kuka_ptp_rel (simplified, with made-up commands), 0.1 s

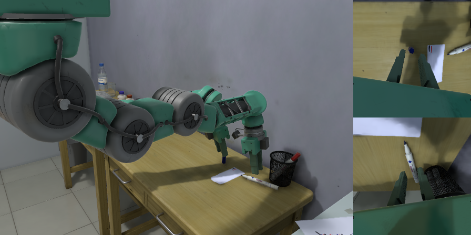R joints -12 54 21 9 136 101 54, 669 -146 763, 6 -20 -98, 95 30 0, 27. L joints -18 31 31 34 152 93 154, 666 21 764, 31 -9 -95, -28 -96 0, 32. Torso joints 187. Base. Camera -79 -675 1287, 56 75 -35, 81 -59 2

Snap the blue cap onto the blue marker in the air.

R: PTP_REL {A1 -0.26, A2 0.81, A3 -3.63, A4 2.01, A5 0.02, A6 -1.26, A7 0.58}
L: PTP_REL {A1 -0.03, A2 0.07, A3 0.75, A4 -2.68, A5 1.24, A6 -3.12, A7 1.02}
SET_torso({t1 3.0})
